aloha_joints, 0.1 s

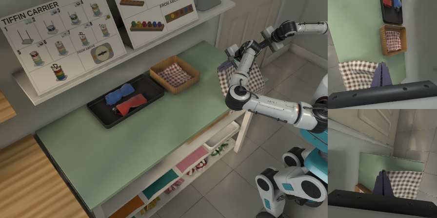R joints 92 29 -83 97 61 -82 -25, 609 -95 959, 58 4 -81, -81 -5 -58, 2. L joints 96 40 -86 103 63 -82 -23, 602 182 965, 58 4 -81, 81 6 58, 2. Torso joints 291. Base. Camera -160 1140 1942, 54 -41 -74, -60 -80 0
[1.671, 0.707, -1.508, 1.790, 1.104, -1.426, -0.399, 0.02, 1.611, 0.506, -1.453, 1.689, 1.066, -1.425, -0.441, 0.01, 0.291, 0.000, 0.000, 0.000]

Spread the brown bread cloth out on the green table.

[1.645, 0.689, -1.518, 1.736, 1.081, -1.389, -0.423, 0.00, 1.592, 0.483, -1.464, 1.626, 1.044, -1.390, -0.473, 0.01, 0.291, 0.000, 0.000, 0.000]
